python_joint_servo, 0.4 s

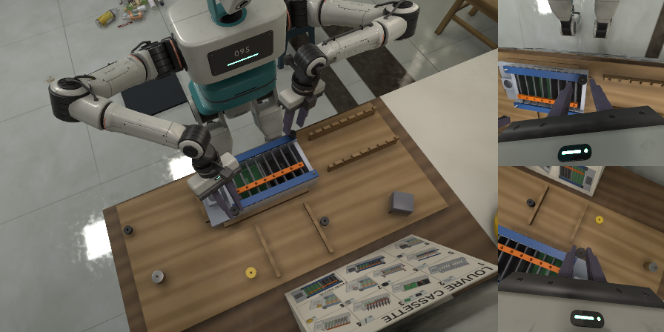R joints 131 45 -125 109 -82 59 44, 531 -198 138, 40 10 -91, 25 -97 0, 24. L joints 107 35 -86 119 107 -87 98, 356 72 140, 4 -14 -99, -22 96 -14, 44. Torso joints 300. Base. Camera 842 -220 1006, -43 12 -89, 39 92 -7
right.servo_j([2.286, 0.781, -2.188, 1.899, -1.429, 1.036, 0.769])
right.gripper.move(0.024)
left.servo_j([1.862, 0.612, -1.494, 2.078, 1.873, -1.525, 1.716])
left.gripper.move(0.044)
torso.move(0.300)
base.move(0.000, 0.000, 0.000)

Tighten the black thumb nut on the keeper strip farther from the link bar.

right.servo_j([2.288, 0.787, -2.199, 2.008, -1.485, 1.021, 0.882])
right.gripper.move(0.020)
left.servo_j([1.956, 0.498, -1.575, 1.975, 1.955, -1.591, 2.424])
